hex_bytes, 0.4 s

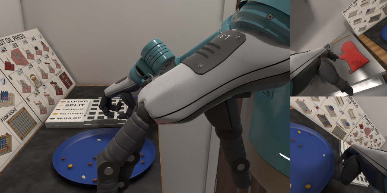R -81 328 685, -5 100 1, -95 -5 32, 4, tips 18 33 106, 18 61 108, 6 43 74. L 32 155 188, 0 100 0, 98 0 21, 96, tips 15 12 123, 21 -106 124, 4 -106 125. Base. Camera 391, 0 35 94, 100 0 0

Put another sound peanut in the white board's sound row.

A1B6C68007F97FE9A9F5E800800800800800800800800800800800800800800800000800800800800800800800800800800800800
